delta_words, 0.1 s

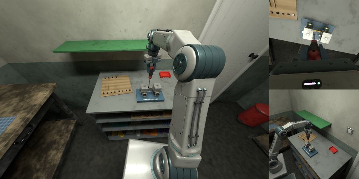R 120 381 562, 2 100 -5, 93 0 36, 31. Camera 672, 0 72 69, 100 0 0

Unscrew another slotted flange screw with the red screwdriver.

R right 1 down 1 near 3 tipnear 1 close 9
